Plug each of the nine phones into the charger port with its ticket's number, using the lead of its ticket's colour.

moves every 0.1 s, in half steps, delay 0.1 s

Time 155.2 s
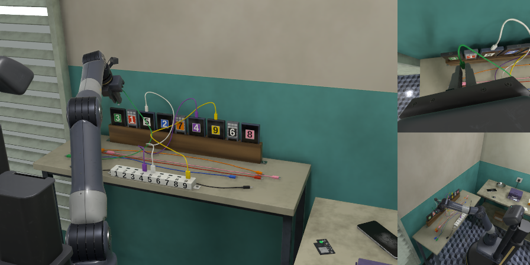C522 R417643691521580556597493475010e413614575

R478528572525518503500
R490522553519512500500
R500514531512508500500
R505506511
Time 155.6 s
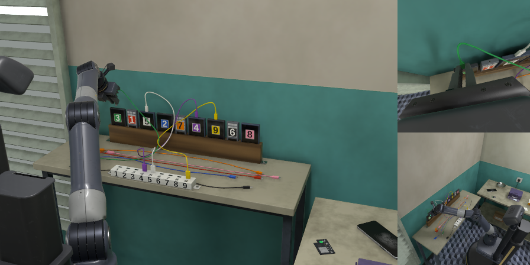C522 R413649706527570566593500463010e409621584

hold
hold
hold
hold
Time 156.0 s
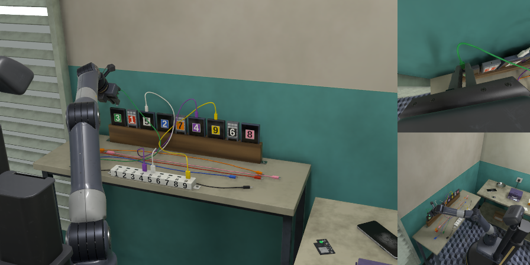C522 R413649706527570566593500462010e409621585

hold
R502496496
hold
hold
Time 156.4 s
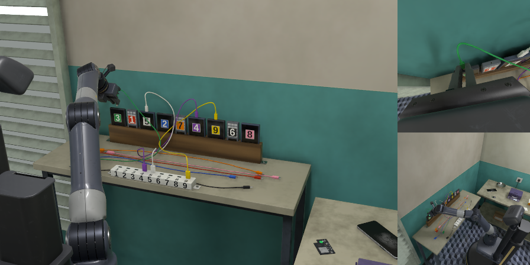C522 R413649706527570566593500462010e409621584

hold
hold
hold
hold
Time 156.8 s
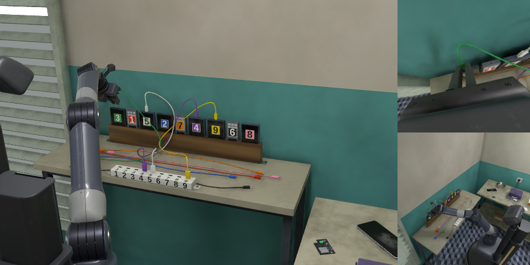C522 R413649706527570566593500462010e409621584

hold
hold
hold
hold
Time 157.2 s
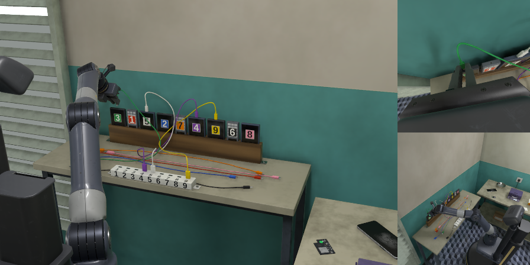C522 R413649706527570566593500462010e409621584

hold
hold
hold
hold
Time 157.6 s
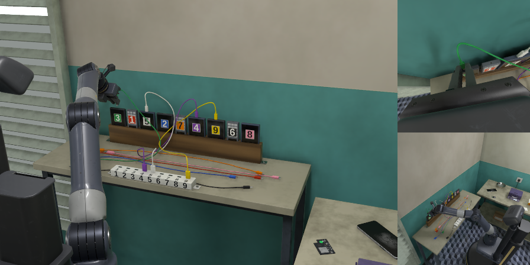C522 R413649706527570566593500462010e409621584

hold
R501498497502500499500
R502500496506500499500
R501500495508500498500
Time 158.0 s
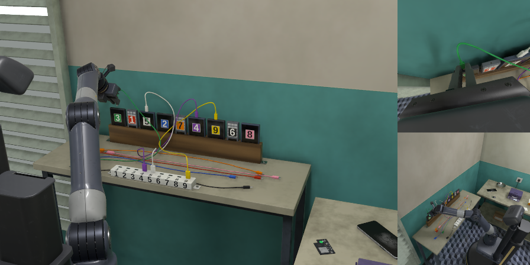C522 R413649706527569567593500462010e409621584

R501498495510500496500
R500500496508500498500
R501500497508500498500
R501498497508500498500
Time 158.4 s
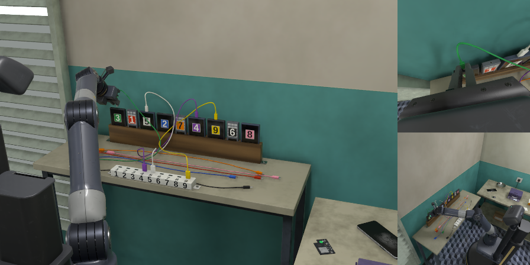C522 R413650706529564572593500462010e409618580

R502500496509500495500
R502500496509500495500
R501498497508500498500
R501498497508500498500
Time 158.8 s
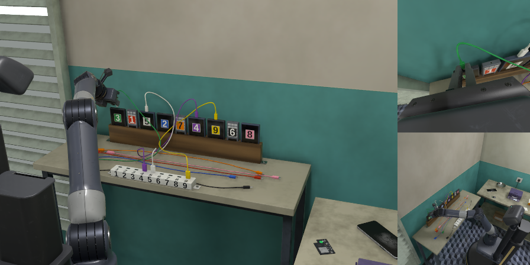C522 R413650706531558575593500462010e409617578

R502500496508500498500
R501502495508500498500
R501500495510500496500
R501500497510500496500
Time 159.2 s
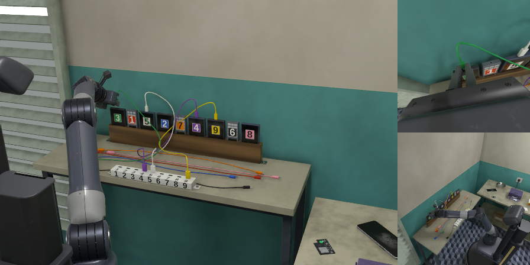C522 R413651705532552579593500462010e409615576

R501500497508500498500
R501500497508500498500
R502500496508500498500
R501504497505500497500
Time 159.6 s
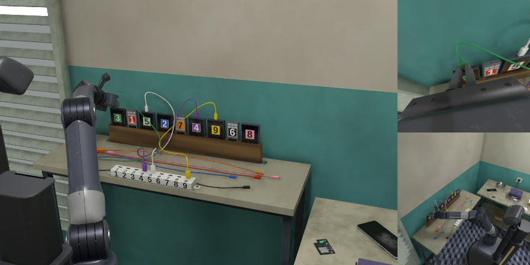C522 R413651705533547582593500462010e408614574

R501506497
R501508497
R502508496
hold
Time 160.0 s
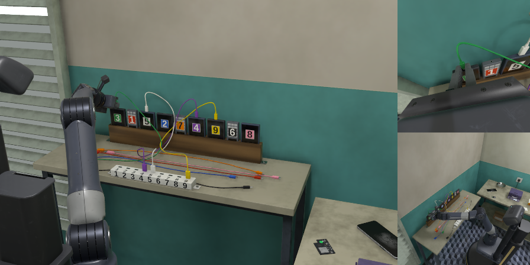C522 R413652705534545583593500462010e408614574

hold
R502514499496500500500
R503522501494500501500
R503530501
R501538502491500501500
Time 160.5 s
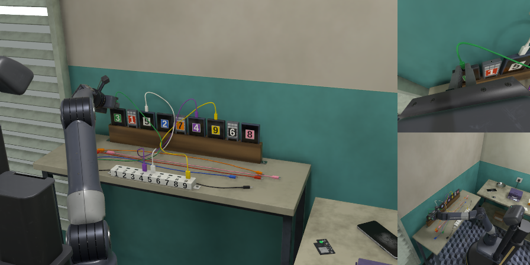C522 R413653705534545583593500462011e408614574

R501540502
R502546503489500502500
hold
hold
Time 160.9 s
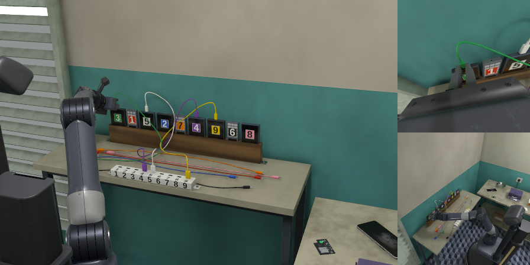C522 R413654705534544583593499463011e408615575

R501524502492500502500
R502508499495500503500
R502500499
R502494499
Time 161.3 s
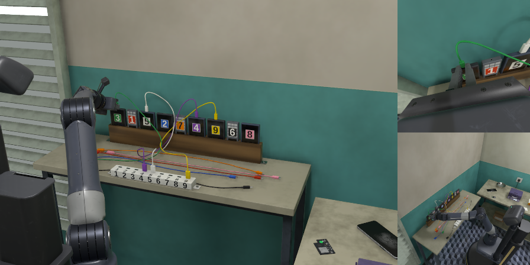C522 R413654705533546582593500463010e408614574

R502494499500500500500
hold
hold
R501492497
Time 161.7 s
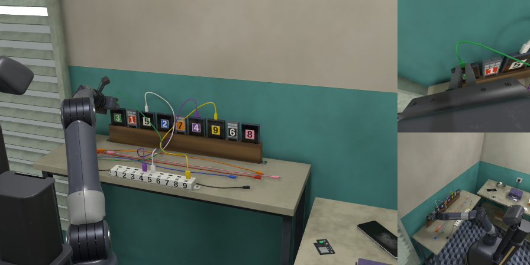C522 R413653705533546582593500463010e408614574

R501488497
R502488496
R503490498
hold
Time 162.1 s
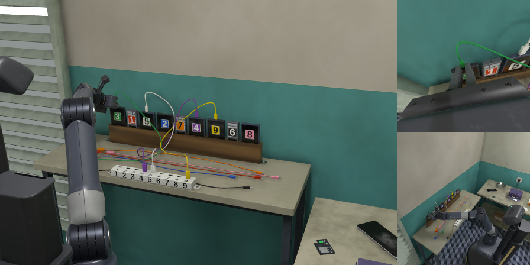C522 R413652705533546582593500463010e408614574

hold
hold
R501506497500494500500
R502512496498490501500
R503508498498504501500
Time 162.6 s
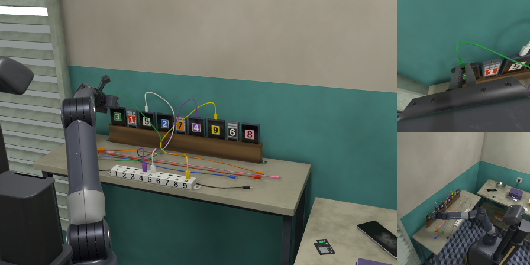C522 R413653705531547583594499465010e409614574

R500506500500520500500
R498512501497512499500
R503524501491494501500
R502536503487490501500
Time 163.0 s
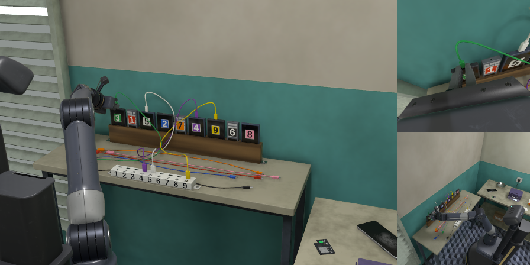C522 R413654705536548580591499460010e407615576

R502544503487498501500
R502546503493500500500
R502546503498500501500
R503542501502500503500
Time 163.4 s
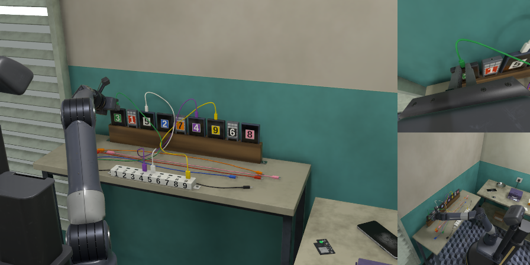C522 R413655705534546582593499462011e408615576

R502536499502500503500
R501518497495500503500
R501498497488500503500
R502488496
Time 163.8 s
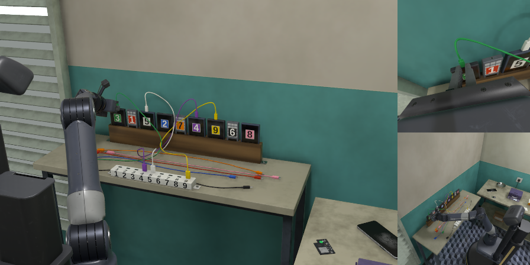C522 R413655705534546582593500462010e408615575

R502482496500500500500
hold
R501492497
hold
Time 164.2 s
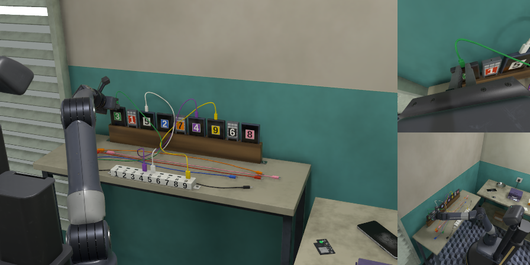C522 R413653705534546582593500462010e408614574

hold
hold
R501498497
R502500496500500500510
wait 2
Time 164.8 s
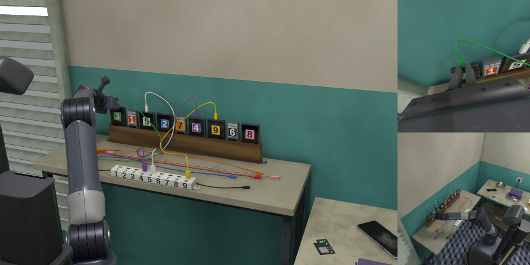C522 R413653705534546582593500462020e408614574

hold
R501498497
R498488492
R496474486498502501526
R498462485492506510500
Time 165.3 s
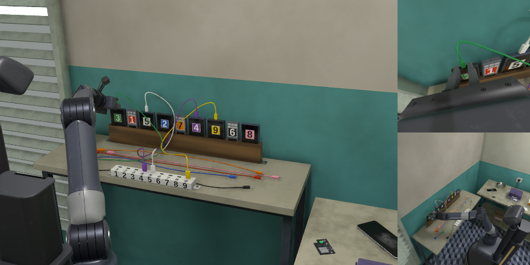C522 R413652704534546582593500462020e408614574

R498456489484510517500
R499448491484510524500
R499444491487508532500
R499442487489508535500
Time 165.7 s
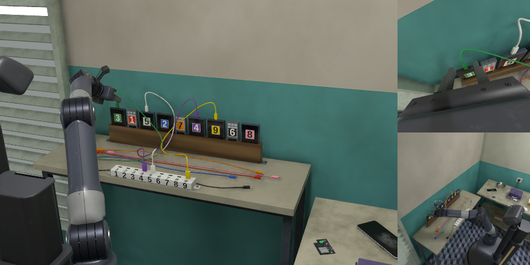C522 R412642702531559575589509456046e409615575

R495450484490506534500
R494458478493508535500
R493466474493510535500
R491472470492512533500
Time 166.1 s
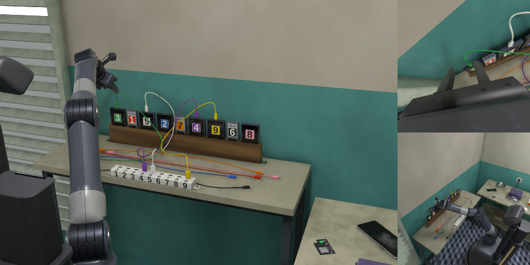C522 R410632698518570569581529450046e411616578

R492480467491514531500
R490488464489516532500
R489494462488516531500
R489500462487516529500
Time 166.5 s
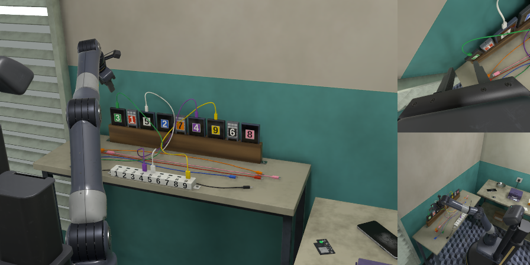C522 R408628691507578562566543439046e412616577

R490504461486516530500
R489510460484516528500
R490516461483518527500
R489522462483518527500
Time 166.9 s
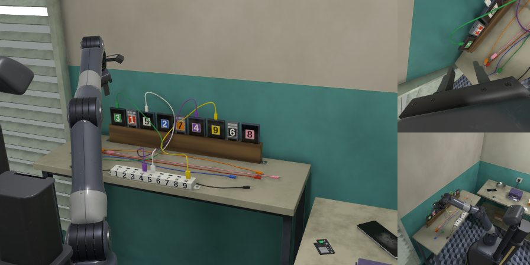C522 R405630683496585553548548427046e414614574

R490526464482516528500
R491528463481514526500
R492532465479516527500
R491536466479516527500
